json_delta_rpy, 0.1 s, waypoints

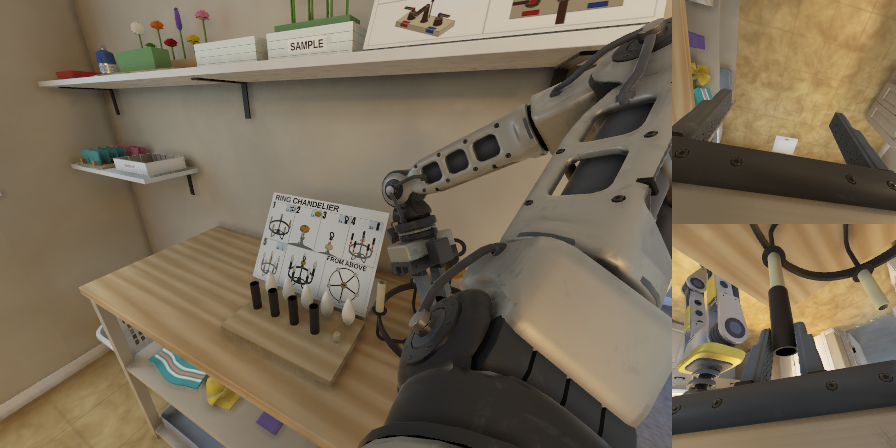R 96 -475 1076, -44 25 -86, -50 -87 0, 24. L 398 66 1327, 0 0 -100, 0 100 0, 110. Base. Head -62 24. Camera 83 -82 1386, 43 -81 -41, -88 -47 0

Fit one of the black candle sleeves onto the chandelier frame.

{"right": {"position": {"x": -0.4, "y": -0.3, "z": -25.7}, "rotation": {"roll": -0.6, "pitch": 0.2, "yaw": 0.0}, "grip": 0.18}, "left": {"position": {"x": 0.0, "y": 0.1, "z": 0.0}}, "base": {"forward": 0.3, "left": 0.0, "turn_left": 0.0}, "head": {"pan": 0.3, "tilt": 0.1}}
